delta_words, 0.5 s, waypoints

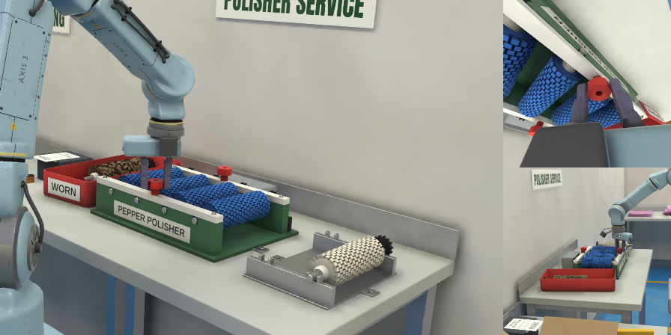R -145 307 1178, 0 100 1, -96 0 -28, 30. Camera 404, 2 22 98, 100 -7 0

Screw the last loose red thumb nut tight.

R left 1 near 1 tipaway 0 open 13
